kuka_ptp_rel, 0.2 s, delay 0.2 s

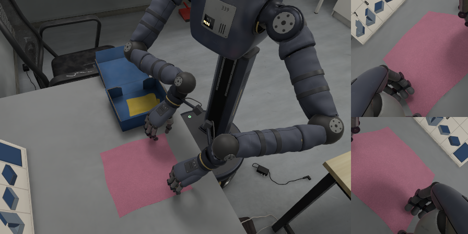R joints 46 4 -76 100 11 -106 87, 452 66 835, -3 0 -100, 98 -21 -3, 34, tips 15 22 124, 21 71 125, 4 72 125, -12 72 122, -28 73 109. L joints 35 55 -47 102 61 -56 2, 529 251 837, -4 2 -100, -82 56 4, 34, tips 15 -22 124, 21 -71 125, 4 -71 125, -12 -72 121, -28 -73 109. Torso joints 697. Base. Camera 861 469 1633, -49 -41 -77, -69 72 6

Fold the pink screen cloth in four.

R: PTP_REL {A1 1.26, A2 1.14, A3 0.10, A4 -1.36, A5 1.01, A6 2.08, A7 0.03}
R: GRIP(34.4)
L: PTP_REL {A1 1.41, A2 -2.36, A3 -0.24, A4 -2.64, A5 -0.63, A6 -0.17, A7 -0.34}
L: GRIP(34.3)
